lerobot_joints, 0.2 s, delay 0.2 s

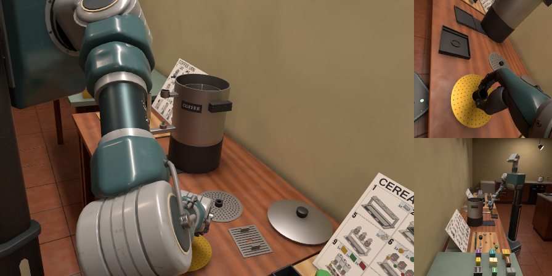R joints -56 41 4 119 34 -22 -7, 206 -265 39, 0 1 -100, 93 36 0, 23, tips 15 28 124, 23 66 125, 6 67 125, -10 40 61, -21 39 55. Torso joints 810. Base. Camera -336 -552 656, 80 39 -45, 49 -86 12
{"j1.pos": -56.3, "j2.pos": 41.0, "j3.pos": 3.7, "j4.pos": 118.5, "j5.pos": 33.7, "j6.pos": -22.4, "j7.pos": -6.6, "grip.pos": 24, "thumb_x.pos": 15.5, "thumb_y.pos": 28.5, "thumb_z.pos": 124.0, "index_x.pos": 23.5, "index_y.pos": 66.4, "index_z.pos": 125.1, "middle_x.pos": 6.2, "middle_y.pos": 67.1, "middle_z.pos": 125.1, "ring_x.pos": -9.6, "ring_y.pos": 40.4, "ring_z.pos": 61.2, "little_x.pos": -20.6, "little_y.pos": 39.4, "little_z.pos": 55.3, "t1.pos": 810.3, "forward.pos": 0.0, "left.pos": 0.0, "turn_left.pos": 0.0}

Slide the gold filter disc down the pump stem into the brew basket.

{"j1.pos": -56.7, "j2.pos": 42.0, "j3.pos": 10.1, "j4.pos": 130.1, "j5.pos": 33.4, "j6.pos": -34.5, "j7.pos": -1.3, "grip.pos": 8, "thumb_x.pos": 15.8, "thumb_y.pos": 41.9, "thumb_z.pos": 120.7, "index_x.pos": 22.5, "index_y.pos": 60.6, "index_z.pos": 123.8, "middle_x.pos": 6.1, "middle_y.pos": 58.6, "middle_z.pos": 122.2, "ring_x.pos": -9.6, "ring_y.pos": 40.4, "ring_z.pos": 58.3, "little_x.pos": -20.6, "little_y.pos": 39.7, "little_z.pos": 52.8, "t1.pos": 810.3, "forward.pos": 0.1, "left.pos": 0.1, "turn_left.pos": 0.0}
